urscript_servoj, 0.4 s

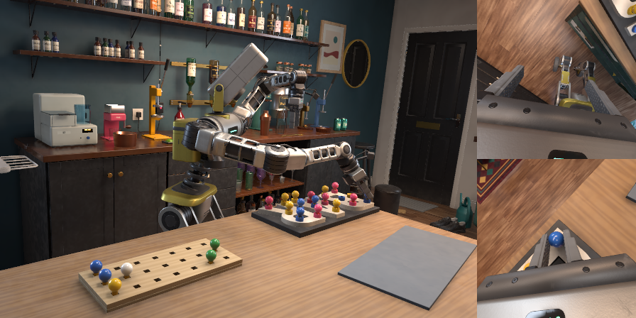R joints 79 3 -76 56 -125 63 31, 654 37 67, 56 23 -80, 40 -92 1, 25. L joints -16 126 48 115 -47 98 -132, 310 253 285, 1 0 -100, 0 -100 0, 110. Torso joints 370. Base. Camera 619 -1512 473, -30 93 -20, 95 31 6
servoj([1.3786, 0.0584, -1.3200, 0.9796, -2.1897, 1.0926, 0.5388]) # right
rq_move(197) # right
servoj([-0.2706, 2.1984, 0.8424, 1.9986, -0.8118, 1.7035, -2.3066]) # left
rq_move(0) # left
set_torso([0.370])
set_base([0.000, 0.000, 0.0000])

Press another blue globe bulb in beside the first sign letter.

servoj([1.3875, 0.0378, -1.3142, 0.9354, -2.1548, 1.1156, 0.5096]) # right
rq_move(219) # right
servoj([-0.2731, 2.2015, 0.8429, 1.9910, -0.8105, 1.7061, -2.3106]) # left
set_torso([0.369])
set_base([0.000, 0.000, 0.0001])
